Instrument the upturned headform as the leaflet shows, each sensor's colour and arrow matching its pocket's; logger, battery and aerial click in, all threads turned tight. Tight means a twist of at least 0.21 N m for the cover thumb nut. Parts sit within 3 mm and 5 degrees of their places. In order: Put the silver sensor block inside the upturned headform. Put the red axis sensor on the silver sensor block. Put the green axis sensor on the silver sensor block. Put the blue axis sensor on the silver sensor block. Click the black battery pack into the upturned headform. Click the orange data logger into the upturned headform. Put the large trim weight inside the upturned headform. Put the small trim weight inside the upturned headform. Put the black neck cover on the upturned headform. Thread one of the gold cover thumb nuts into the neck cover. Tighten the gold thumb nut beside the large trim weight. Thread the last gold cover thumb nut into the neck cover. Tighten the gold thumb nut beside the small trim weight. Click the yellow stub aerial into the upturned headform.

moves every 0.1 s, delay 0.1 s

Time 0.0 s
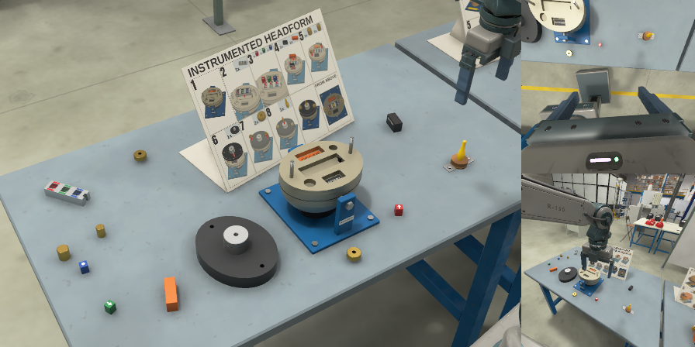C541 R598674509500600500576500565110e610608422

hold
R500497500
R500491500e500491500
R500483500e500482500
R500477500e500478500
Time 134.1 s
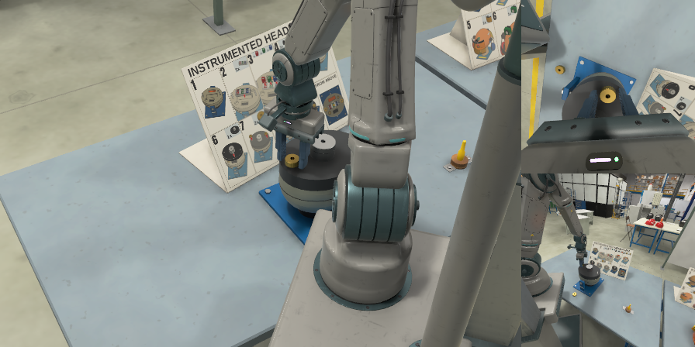C541 R515725517500600501409500542039e542591477

R500500500500454500500
R500500500500466500500
R500500500500481500500
R500500500
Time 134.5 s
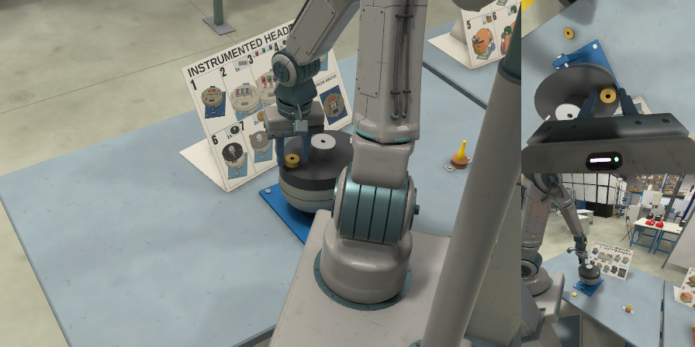C541 R515724517500600500403500476039e546592479

hold
hold
R500500500500501500461
hold
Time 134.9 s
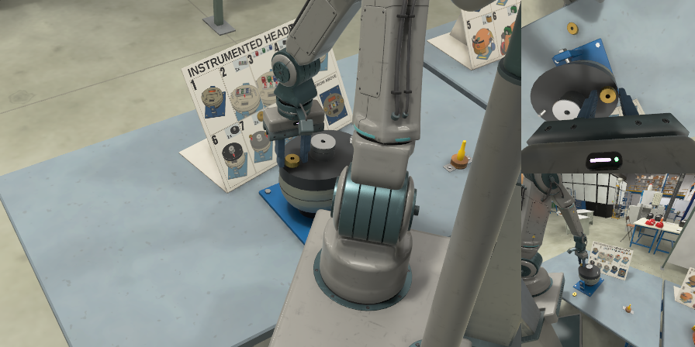C541 R515724517500600500405500470039e546592479

R500500500500500500500
hold
R500500500500504500500
R500500500500524500500
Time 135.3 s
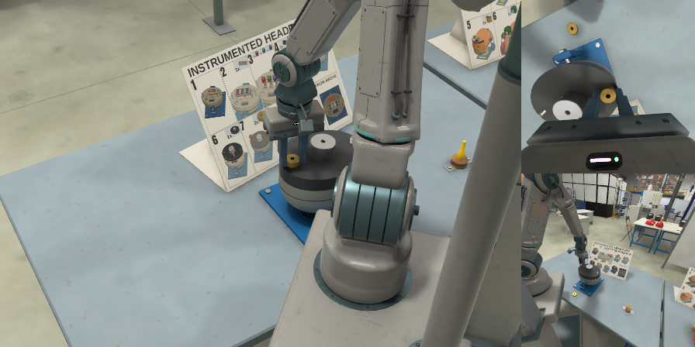C541 R515724517500600500404500471028e546592479

R500500500500545500500
R500500500500555500500
R500500500500557500500
R500500500501557500500
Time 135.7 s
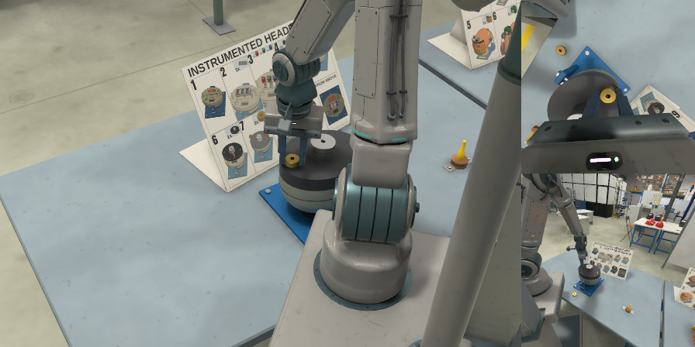C541 R515725517500600500403500525028e542592478

R500500500501557500500
R500500500501558500500
R500500500501558500500
R500500500501557500500
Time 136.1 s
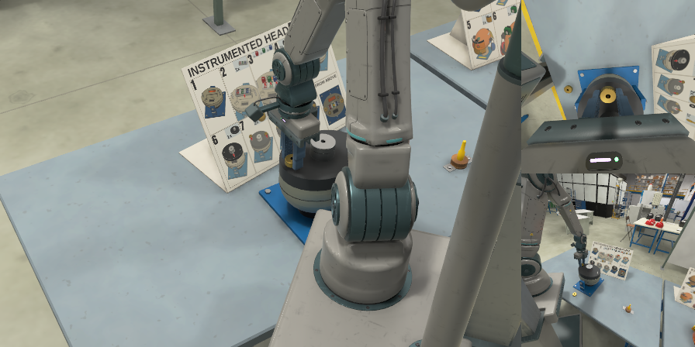C541 R515725517500600500466500594028e536591475

R499500500501557501500
R500500500501557500500
R500500500500557500500e494500497
R500500500500558500500
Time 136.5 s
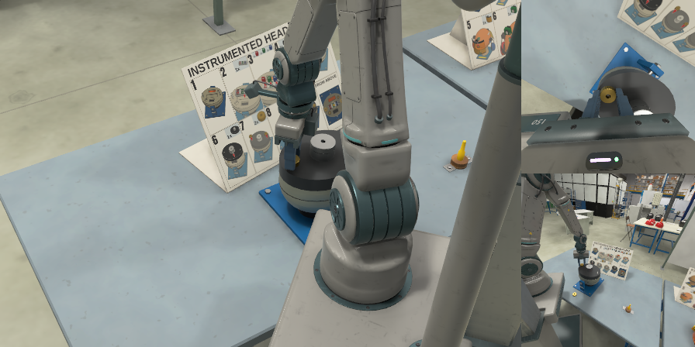C541 R515725517500600500549500587028e533591474

R500500501501558500500
R500500501501557500500
R500500501500557500500
R500500501500557500500
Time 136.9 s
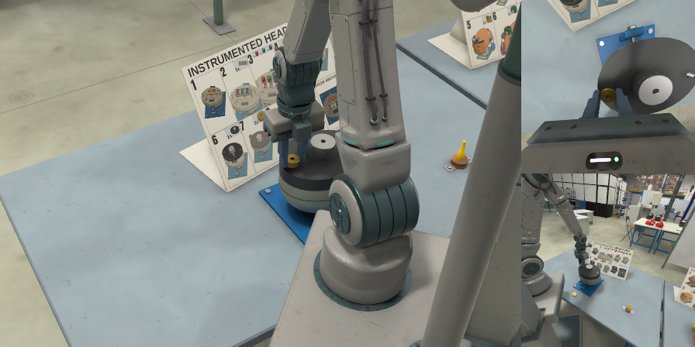C541 R515725516500600500595500531028e530591473

R500500501501557500500
R500500501501558500500
R500500501500558500500
R500500501500557500500
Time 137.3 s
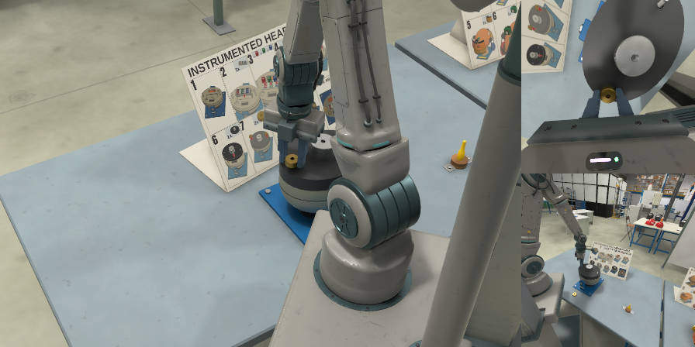C541 R515725517500600500579500439028e524591471

R500500501500557500500
R500500501500557500500
R500500500500557500500
R500500500500558500500
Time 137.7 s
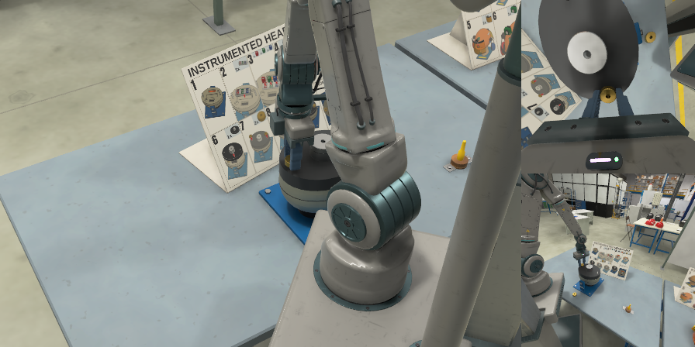C541 R515725517500600500517500401028e520592470

R500500500500558500500e489502496
R500500500500557500500
R500500500500557500500
R500500500500557500500
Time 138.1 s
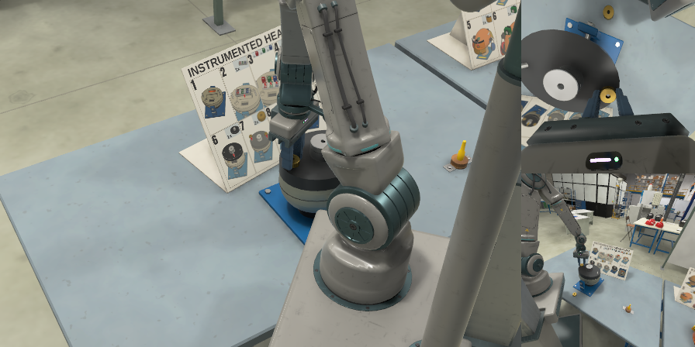C541 R515725517500600500436500423028e515593468

R500500500500556500500
R500500500500547500500
R500500500500535500500e476508494
R500500501500519500500
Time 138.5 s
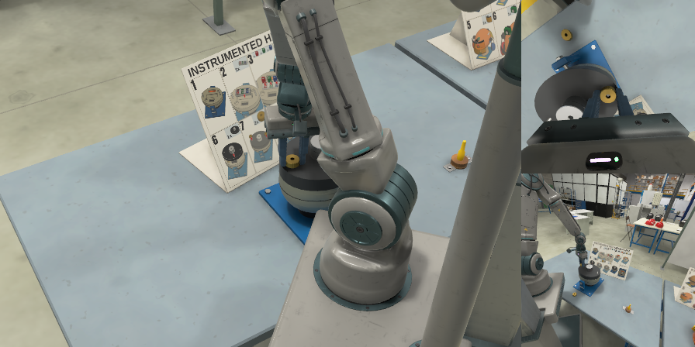C541 R515725517500600500400500492028e507595466

hold
hold
R500500501500500500511
hold
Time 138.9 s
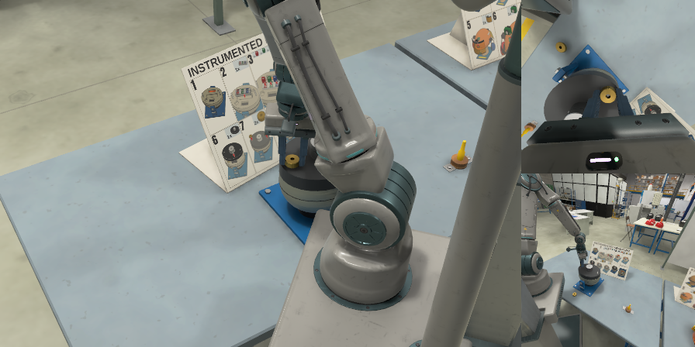C541 R515725517500600500400500509028e503597465

hold
R500500499
R500500499500495500500e498501498
R500500500500475500500e500500499
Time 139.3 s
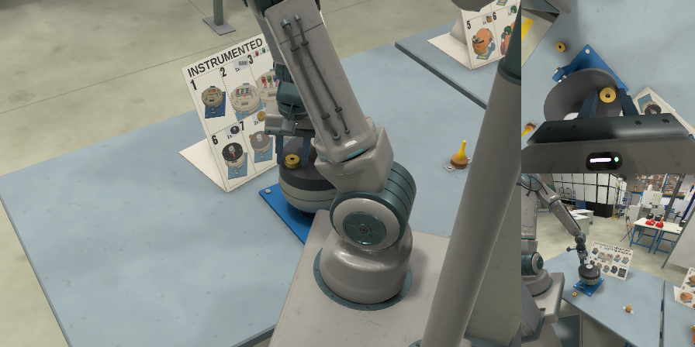C541 R515725517500600500400500509039e503597465

R500500500500454500500
R501500500500444500500
R501500500500443500500e524491507
R500500500500442500500
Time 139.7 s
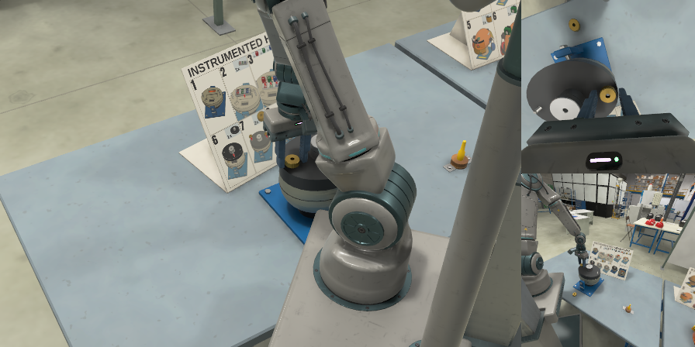C541 R515725517500600500411500454039e507595466

R500499500500442500500
R500499500500442500500
R499500500500442500500
R500500500500443500500
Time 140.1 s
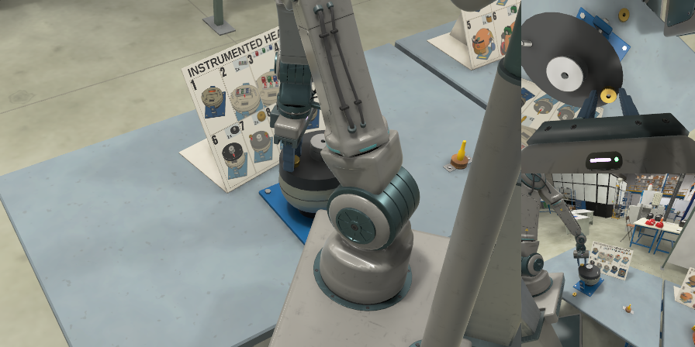C541 R515725517500600500478500403039e515593468

R500500500500443500500
R500500499500442500500
R500500500500442500500
R500500500500442500500
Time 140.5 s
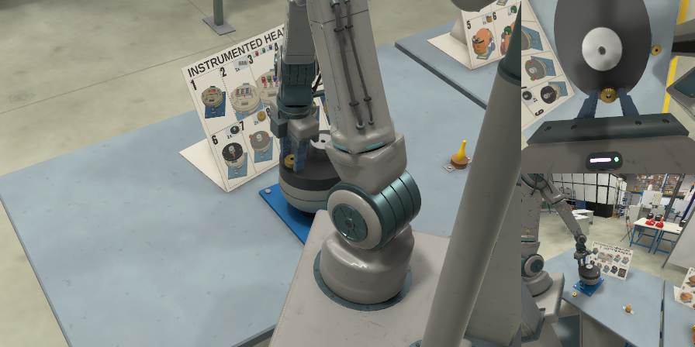C541 R515725517500600500560500420039e521592470

R500500500500443500500
R500500500500443500500
R500499500500442500500
R500499500500442499500
